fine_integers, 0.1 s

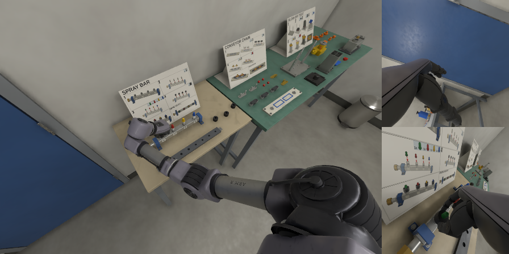R 595 -309 938, 1 1 -100, -1 -100 -1, 14, tips 14 26 124, 22 66 125, 5 45 62, -12 43 56, -28 40 51. L 503 376 929, 42 55 -72, -89 9 -45, 96, tips 15 12 123, 26 -105 124, 5 -106 125, -16 -106 122, -40 -102 103. Base. Head -53 56. Camera 203 -57 1655, 34 -44 -83, -80 -60 0
59452,-30913,93803,-31330,156,-144,1404,1418,2636,12372,2216,6585,12485,500,4495,6243,-1176,4272,5580,-2767,3983,5098,50251,37596,92932,-17289,16379,1009,9600,1503,1198,12309,2592,-10543,12444,500,-10619,12530,-1612,-10633,12168,-3972,-10203,10318,0,0,0,-9226,9787

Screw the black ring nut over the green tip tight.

59460,-30802,93845,-30913,5729,10,0,1821,4627,11870,2116,4789,11886,500,4496,6278,-1161,4250,5601,-2747,3992,5085,50277,37594,92940,-17296,16391,1002,9600,1500,1196,12309,2592,-10543,12444,500,-10619,12530,-1611,-10633,12168,-3972,-10202,10318,7,6,3,-9233,9789
